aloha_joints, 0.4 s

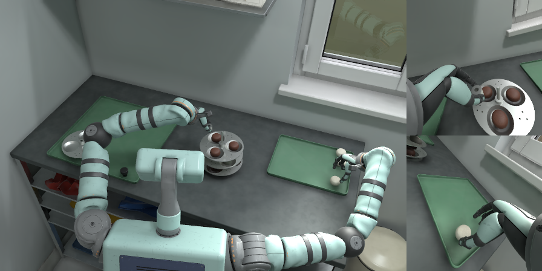R joints 38 83 22 68 135 -112 18, 546 -547 58, -7 28 -96, 97 26 0, 36, tips 13 6 104, 13 73 105, 6 37 62. L joints 130 44 -64 95 104 -97 129, 593 -68 194, 5 -47 -88, -99 -13 1, 9, tips 13 -23 104, 14 -51 105, 5 -37 53. Torso joints 65. Base. Camera -476 -177 1155, 73 9 -68, 12 -99 0
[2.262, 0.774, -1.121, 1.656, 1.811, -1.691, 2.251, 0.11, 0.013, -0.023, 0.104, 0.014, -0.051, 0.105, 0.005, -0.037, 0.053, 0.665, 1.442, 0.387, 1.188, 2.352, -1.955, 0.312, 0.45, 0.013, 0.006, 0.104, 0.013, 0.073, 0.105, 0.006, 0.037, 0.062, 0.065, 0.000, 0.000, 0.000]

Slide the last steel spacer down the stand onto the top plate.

[2.289, 0.726, -1.126, 1.610, 1.810, -1.695, 2.262, 0.00, 0.014, -0.031, 0.103, 0.014, -0.044, 0.104, 0.005, -0.037, 0.054, 0.665, 1.442, 0.387, 1.189, 2.353, -1.954, 0.313, 0.46, 0.013, 0.006, 0.104, 0.013, 0.073, 0.106, 0.006, 0.037, 0.062, 0.065, 0.000, 0.000, 0.000]
